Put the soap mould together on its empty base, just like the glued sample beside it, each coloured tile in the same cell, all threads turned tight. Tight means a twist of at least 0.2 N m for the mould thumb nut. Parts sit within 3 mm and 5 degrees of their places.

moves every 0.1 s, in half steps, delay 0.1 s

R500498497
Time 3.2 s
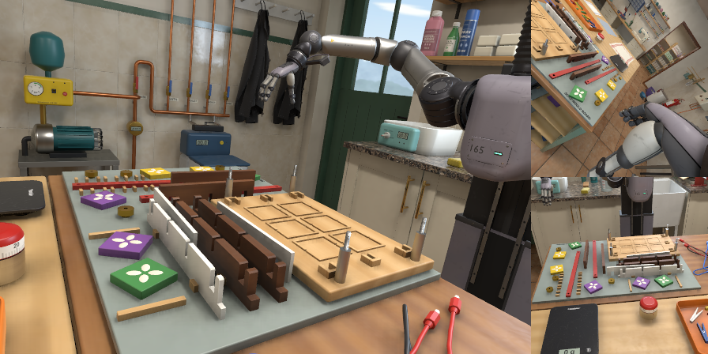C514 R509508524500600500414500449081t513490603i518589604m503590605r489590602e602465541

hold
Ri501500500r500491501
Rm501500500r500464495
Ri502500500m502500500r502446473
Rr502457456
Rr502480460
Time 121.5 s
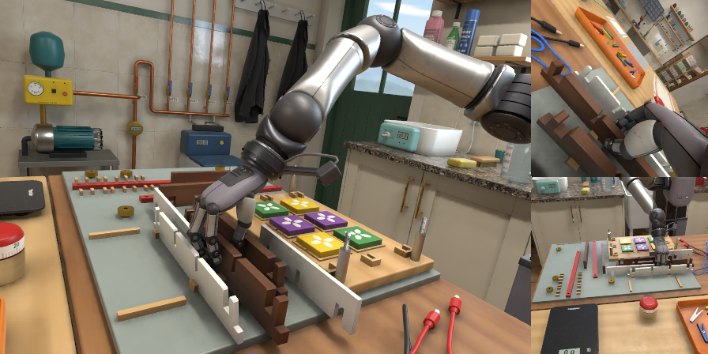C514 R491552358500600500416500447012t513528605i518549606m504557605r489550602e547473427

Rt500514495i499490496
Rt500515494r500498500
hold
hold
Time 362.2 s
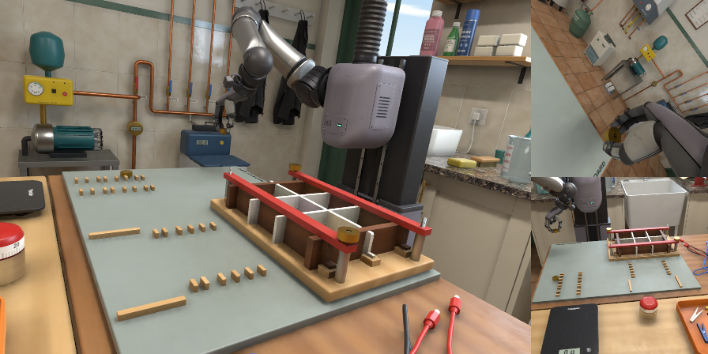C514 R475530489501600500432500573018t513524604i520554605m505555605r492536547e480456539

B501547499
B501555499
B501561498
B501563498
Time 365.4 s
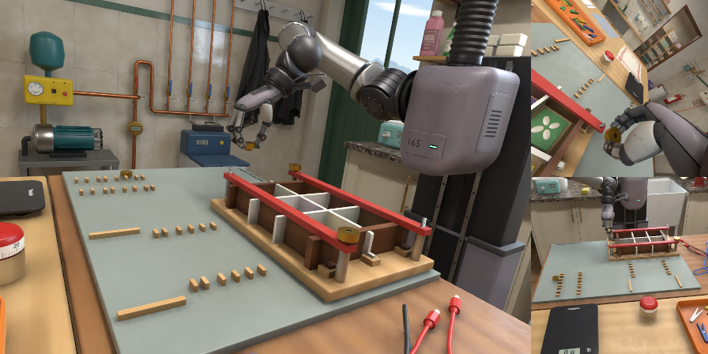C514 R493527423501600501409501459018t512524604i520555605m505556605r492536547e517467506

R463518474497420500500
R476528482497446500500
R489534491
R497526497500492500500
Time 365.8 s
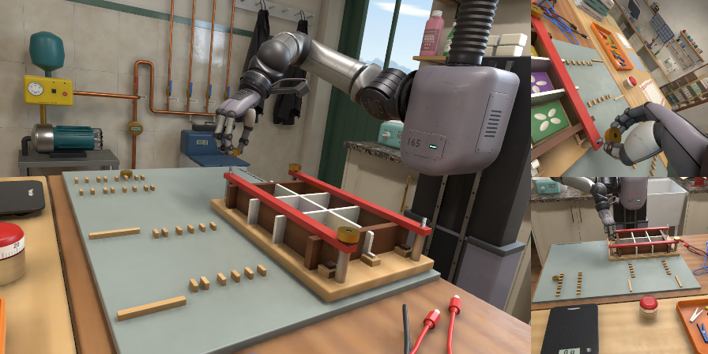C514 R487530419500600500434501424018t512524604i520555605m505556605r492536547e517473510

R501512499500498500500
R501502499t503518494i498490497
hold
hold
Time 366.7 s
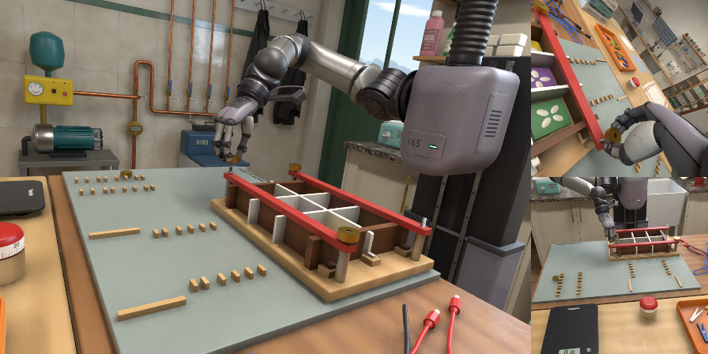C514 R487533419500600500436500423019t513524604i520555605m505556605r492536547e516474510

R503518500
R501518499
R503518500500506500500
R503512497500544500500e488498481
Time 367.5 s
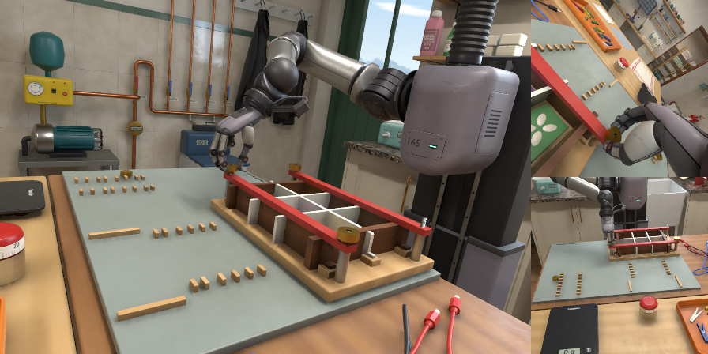C514 R487538419501600501410501456019t513524604i520555605m505556605r492536547e513473502

R500498497500634503500e479474377
R499498499500634503500
R499500499501634501500
R499500499501634501500
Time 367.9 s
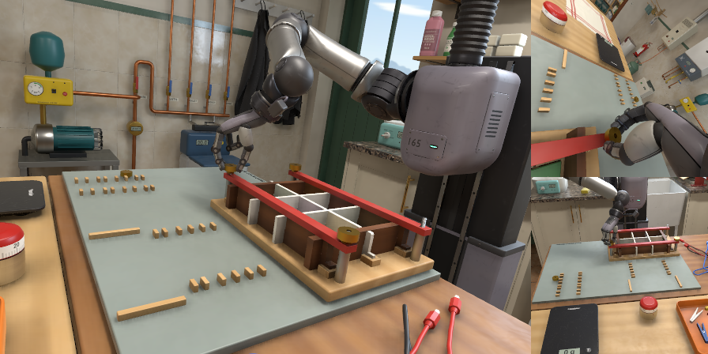C514 R486538419500600500407500537019t512524604i520554605m505555605r492536547e509467482

R500500500503634500500e501502408
R500500500501634499500e507498418
R499498501500634500500e511496428
R499498501501634501500
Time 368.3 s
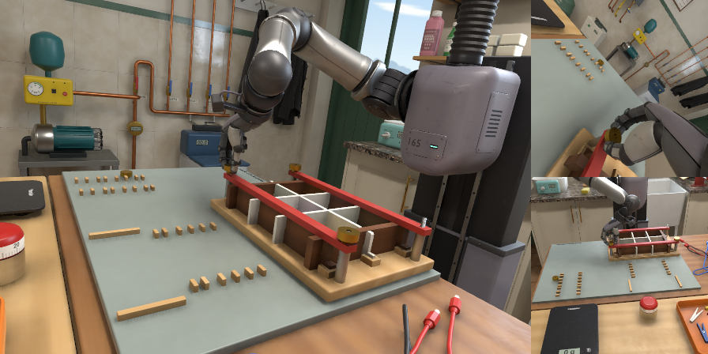C514 R486538419501600500464500593018t512524604i519554605m505555605r492536547e509467465

R499498501501634501500
R500498503500634500500
R500500503500634500500
R500500503500634500500
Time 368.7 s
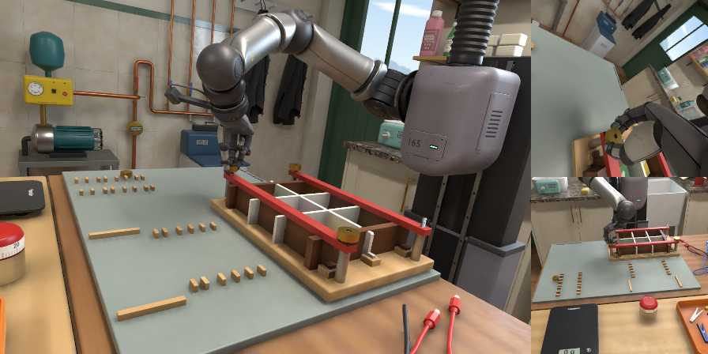C514 R486538419500600500545500589018t512524604i519554605m505556605r492536547e509470459

R501498501500634500500
R503498503500634500500
R503500503500636500500e489518601
R503500503500636500500e492528620
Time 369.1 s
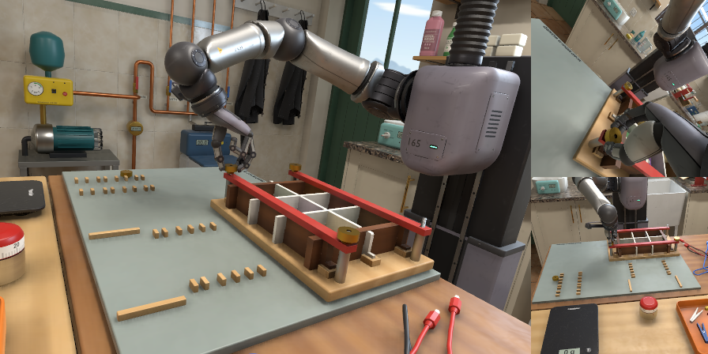C514 R486538420500600500596500528018t511524604i519554605m505556605r492536547e506473466

R503498503499636501500
R503498503499634501500
R504498502499634501500
R503498500500634500500
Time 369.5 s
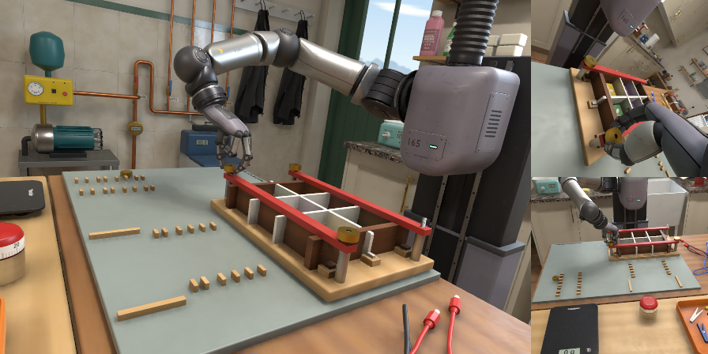C514 R486538420499600501585501447018t511524604i519554605m505556605r492536547e506475487

R503498500497630500500e543482590
R504498499497594500500
hold
Rt505517494i499489496
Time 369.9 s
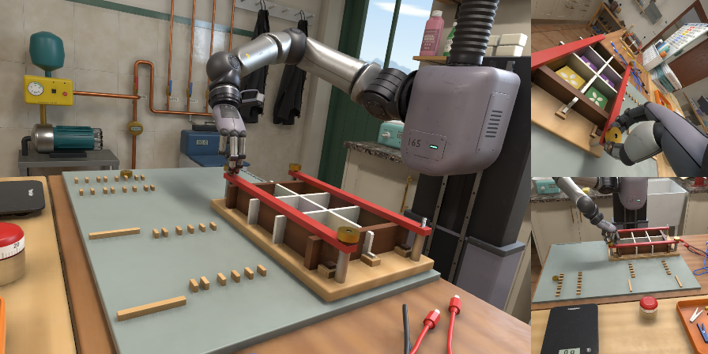C514 R487538420500600501525501403018t511525604i520555605m505556605r492536547e513472503

hold
hold
R503498500500498500500t503510497i499494498m500495498
R503498500500492500500t500501500i499500500m500499500
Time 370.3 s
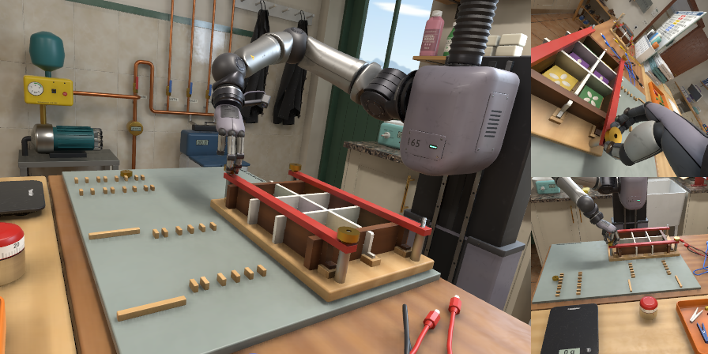C514 R487538420500600500519500402018t512524604i520554605m505556605r492536547e514472504

R503498500500476500500t500499500i499502500m500501500
R503498500500458500500t500498500i500503500m500503500
R501500501500426500500t500497500i500503500m500503500
R501500499500398500500
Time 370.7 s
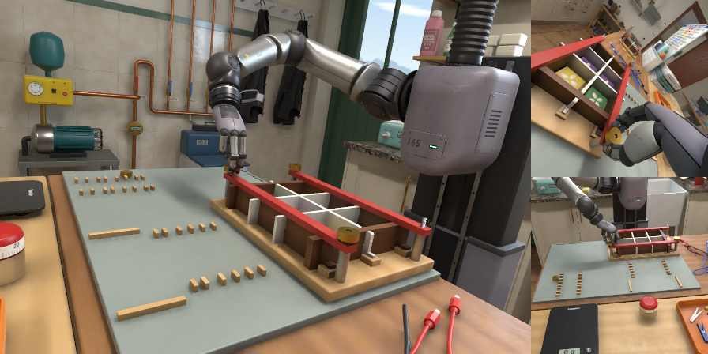C514 R487538420500600501536501407023t512522604i520557605m505559605r492536547e512473502

R500500497500378500500m500501500
R502498496499372499500m500501500
R503498497499372499500m500499500r500499502
R504498499500372500500t501499500i500501500m500499500r500498505
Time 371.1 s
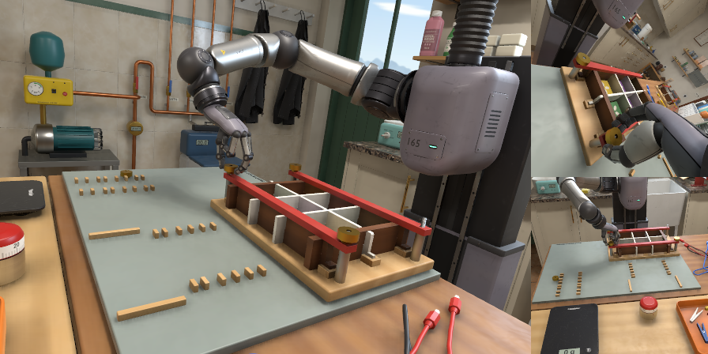C514 R486538420500600500589500455027t511520604i520559605m505561605r492536547e506476488

R503498500500372500500r500498505
R501498499500372500500r500499505
R501498499500372500500
R501498499501372501500m500501500r500500502
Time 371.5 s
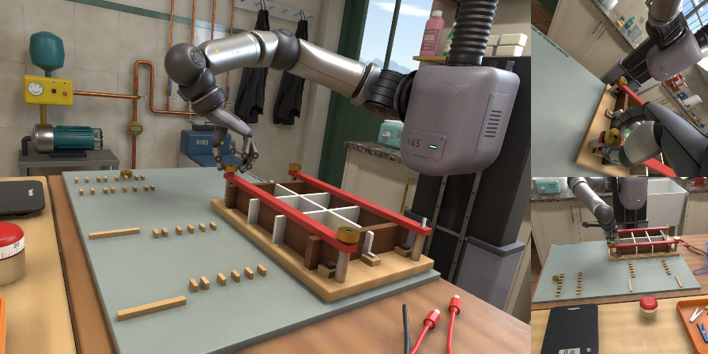C514 R486538420501600499595500533028t512519604i520560605m505560605r492534553e504478470

R501498499501370501500e520460447
R501498499501370501500r500500501e529436455
R503496500501372501500r500500501e531430472
R503498500501372501500
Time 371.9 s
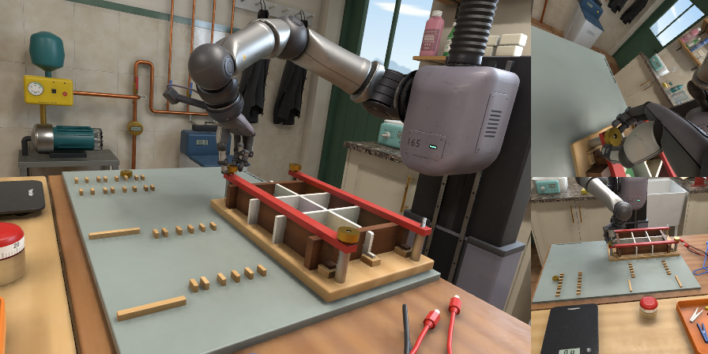C514 R486538419500600500542500591029t512519604i520560605m505560605r492534554e507472460

R501498501500372500500
R501498501500372500500
R501498499500372500500
R503498497500372500500
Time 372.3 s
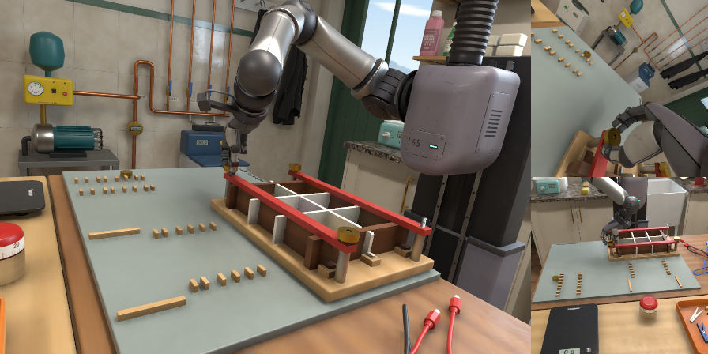C514 R486538420500600500464500593029t513519604i520560605m505560605r492534555e511464462

R504498499500372500500
R503498500500374500500
R503498500500374500500
R501498499500372500500
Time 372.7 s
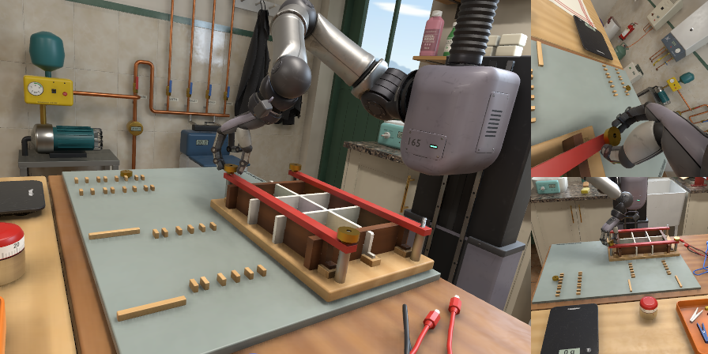C514 R486538420500600500408500539029t513519604i520560605m505560605r492534555e512460475

R503498497500372500500
R503498497500372500500
R501498499500376500500e518548604
R501498499500382500500
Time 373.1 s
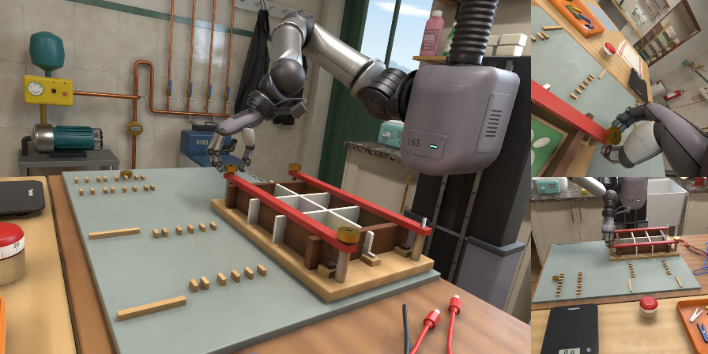C514 R486538420501600501408501461029t513519604i520560605m505561605r492534555e514463496

R499498499499416501500e514522546
R499498499499456501500
hold
hold
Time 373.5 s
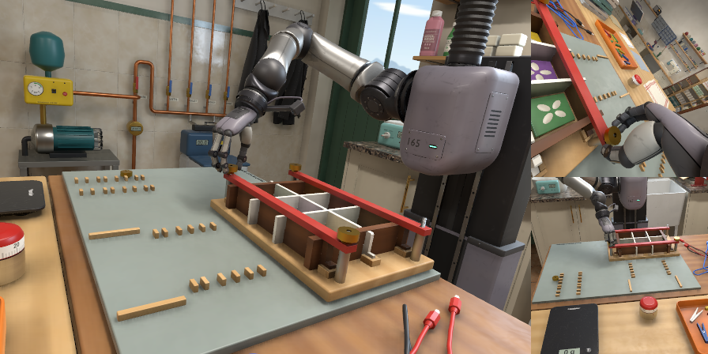C514 R486538420500600500436500423029t513519604i520560605m505560605r492534555e517468506

hold
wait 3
R503500500
hold
hold
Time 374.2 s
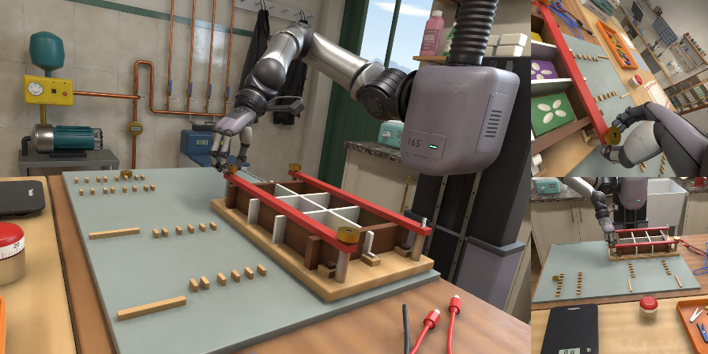C514 R486538420500600500436500423029t513519604i520560605m505560605r492534555e517468506

hold
R501498499500502500500t500506500i500494500m500493500
R501498499500506500500t500502500i500498500m500498500
R501498499500512500500t501509498i500497499m500496498r500500499
R501500499500522500500t502515495i499493498m500494497r500500497
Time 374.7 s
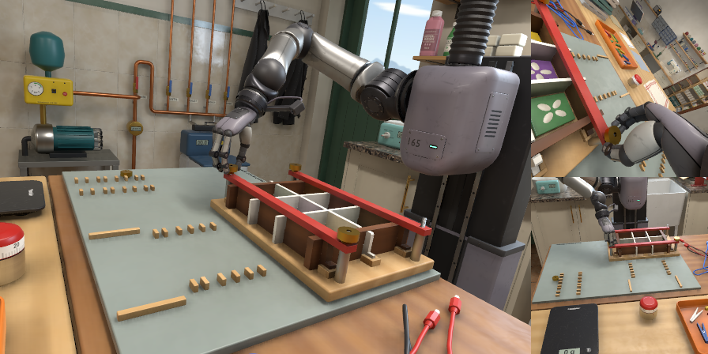C514 R486538420500600500435500424023t513522604i520558605m505557605r492534555e517468506

R501500499500542500500t501511497i499495499m500496498
R503498497500564500500i499494499
R503498497501590501500t502512497i499493498m500496499r500500498
R502498496501610501500r500500498
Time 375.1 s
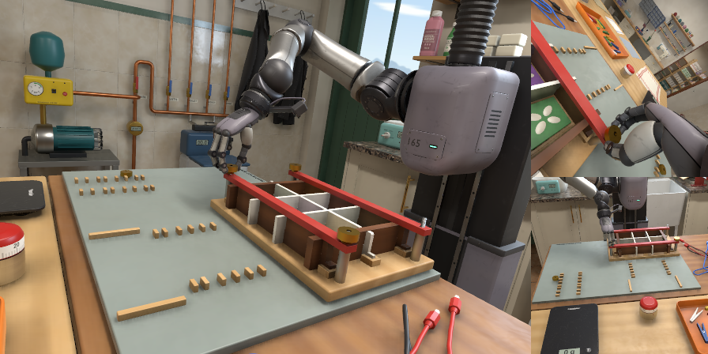C514 R486538420501600500419501442019t512525603i520557605m505556604r492534552e516465503

R500498497501620501500t503515496i499490498m500493499r500500498e483466394
R500498497500624503500t504518494i498489497m500493498r500500498
R499498499500624503500t504521493i498489497m500492497r500500498
R499500499500626503500t505523492i498489497r500501498
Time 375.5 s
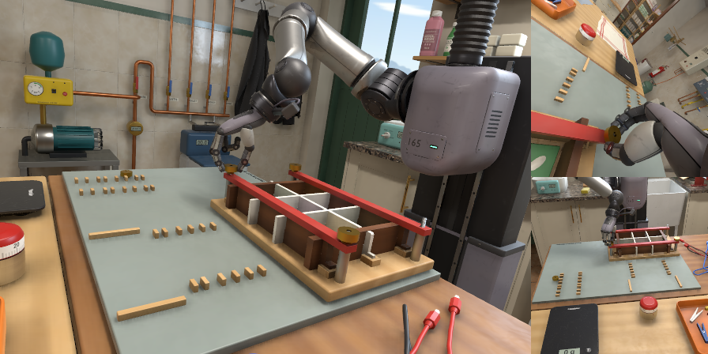C514 R486538420501600500400501508018t511524604i520556605m505554604r492534550e514459485

R499500499500626500500
R500500500500626500500r500501499
R500500500500626500500t506523491r500501499
R500500500500626500500
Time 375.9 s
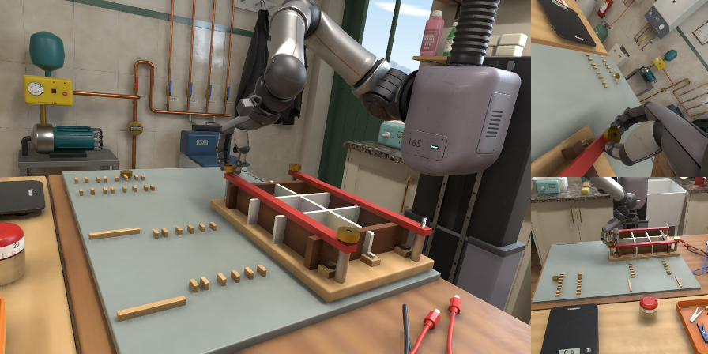C514 R487538420500600500435500576018t511524604i520555605m505554604r492535548e512460468

R499500501500626500500
R499498501500624500500
R499498501500624500500
R500500503500626500500
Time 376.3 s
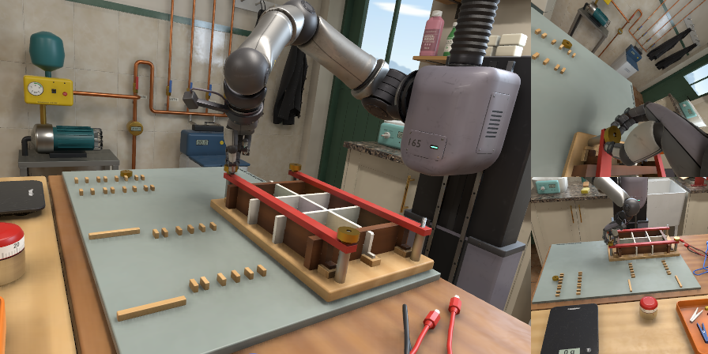C514 R487538419500600500506500600018t511524604i520555605m505554604r492536547e511465459

R498500504500626500500
R500500506500626500500
R500500506500626500500
R501500504497626500500
